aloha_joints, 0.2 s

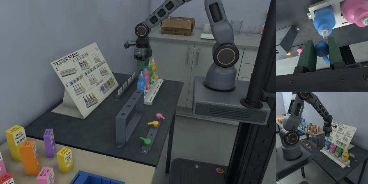R joints 1 17 116 0 47 10, 457 -6 205, 0 0 -100, -19 -98 0, 25. Torso joints 545. Base. Camera 229 1121 609, 19 -88 -44, -97 -22 2
[0.015, 0.300, 2.027, 0.003, 0.815, 0.169, 0.27, 0.545, 0.000, 0.000, 0.000]

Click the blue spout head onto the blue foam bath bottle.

[0.037, 0.313, 2.013, 0.006, 0.817, 0.169, 0.18, 0.545, 0.000, 0.000, 0.000]
